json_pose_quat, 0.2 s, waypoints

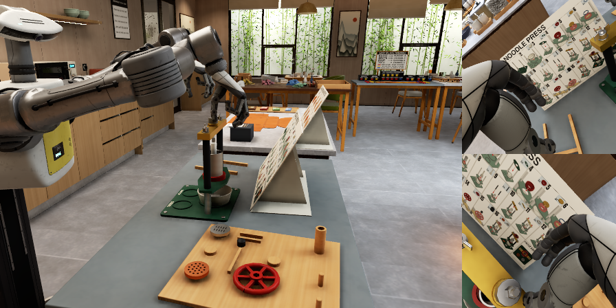R 622 -21 290, -25 2 -97, 96 -6 -26, 47, tips 14 20 134, 26 83 135, 6 83 135, -11 43 71. L 553 304 332, 0 0 -100, -94 34 0, 49, tips 13 -18 134, 25 -83 136, 7 -84 135, -11 -43 71. Base. Camera 508 -1041 492, 12 95 -29, 99 -13 -1
{"right": {"position": [0.622, -0.021, 0.290], "rotation": [0.095, -0.723, -0.679, 0.087], "gripper": 0.047, "thumb": [0.014, 0.020, 0.134], "index": [0.026, 0.083, 0.135], "middle": [0.006, 0.083, 0.135], "ring": [-0.011, 0.043, 0.071]}, "left": {"position": [0.553, 0.304, 0.332], "rotation": [0.001, -0.576, 0.817, -0.001], "gripper": 0.049, "thumb": [0.013, -0.018, 0.134], "index": [0.025, -0.083, 0.136], "middle": [0.007, -0.084, 0.135], "ring": [-0.011, -0.043, 0.071]}, "base": [0.000, 0.000, 0.000]}

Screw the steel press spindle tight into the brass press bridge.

{"right": {"position": [0.604, -0.012, 0.290], "rotation": [0.097, -0.722, -0.679, 0.089], "gripper": 0.049, "thumb": [0.013, 0.018, 0.134]}, "left": {"position": [0.553, 0.303, 0.332], "rotation": [0.002, -0.576, 0.817, 0.000], "gripper": 0.048, "middle": [0.007, -0.084, 0.136], "ring": [-0.011, -0.044, 0.070]}}
